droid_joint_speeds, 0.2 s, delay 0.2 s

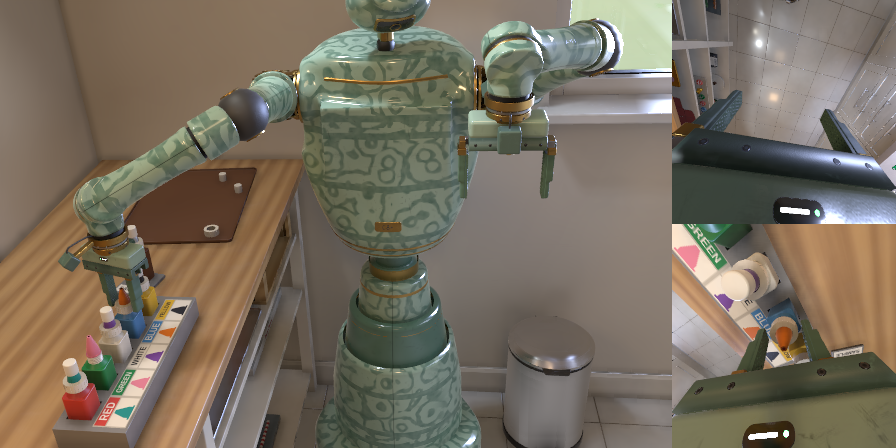R joints 112 -6 119 78 -90 -80 156, 510 -467 995, 1 0 -100, -30 -96 0, 46. L joints 131 29 -108 71 162 -124 83, 534 207 1240, 0 0 -100, 0 100 0, 110. Torso joints 352. Base. Camera 1537 102 1746, -86 -14 -49, -12 99 -6

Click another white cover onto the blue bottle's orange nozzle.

[0.30, -0.05, -0.16, 0.19, -0.06, -0.26, -0.11, 0.58, 0.00, -0.01, 0.00, -0.01, 0.00, 0.00, 0.00, 0.00, 0.000, 0.000, 0.000, 0.00]
